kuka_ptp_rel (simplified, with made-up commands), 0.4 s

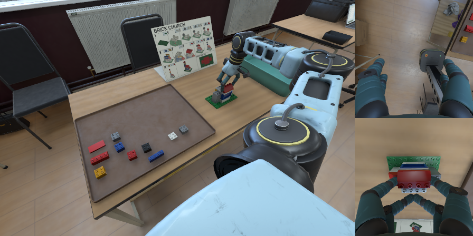R joints 67 93 -75 70 95 -78 -103, 375 -657 95, 10 -1 -100, 17 99 1, 56, tips 19 -35 130, 19 37 131, -19 4 124, -19 -6 124. L joints 142 71 -116 107 -67 108 -54, 397 338 315, 0 0 -100, 0 -100 0, 112, tips 19 66 131, 19 -66 131, -19 -66 131, -19 66 131. Torso joints 660. Head -44 50. Camera 108 -55 556, 46 -45 -77, -70 -72 0

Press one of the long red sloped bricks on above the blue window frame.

R: PTP_REL {A1 -0.63, A2 -0.52, A3 -0.58, A4 -0.67, A5 0.39, A6 1.10, A7 -0.28}
R: GRIP(41.3)
L: PTP_REL {A1 -0.08, A2 -0.24, A3 -0.01, A4 -0.14, A5 0.06, A6 -0.07, A7 0.04}
